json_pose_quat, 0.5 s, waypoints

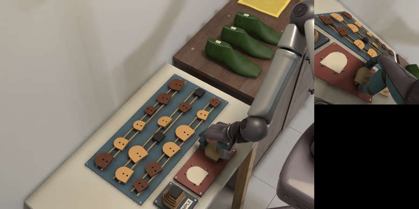R 394 56 22, 1 0 -100, 100 -2 1, 54, tips 15 12 124, 24 81 125, 6 81 125, -10 43 56, -22 42 51. Base. Camera 29 710 1211, 42 -46 -78, -79 -61 -6
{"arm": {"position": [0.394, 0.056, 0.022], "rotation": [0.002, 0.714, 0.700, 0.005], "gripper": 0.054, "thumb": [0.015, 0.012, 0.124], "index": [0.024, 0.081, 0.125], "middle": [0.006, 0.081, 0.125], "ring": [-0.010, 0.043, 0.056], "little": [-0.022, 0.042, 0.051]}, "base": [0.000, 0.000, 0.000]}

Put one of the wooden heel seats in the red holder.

{"arm": {"position": [0.395, 0.040, 0.051], "rotation": [0.002, 0.712, 0.703, 0.004], "gripper": 0.069, "thumb": [0.015, 0.005, 0.124], "index": [0.024, 0.087, 0.125], "middle": [0.006, 0.088, 0.125], "ring": [-0.010, 0.042, 0.059], "little": [-0.022, 0.040, 0.054]}}
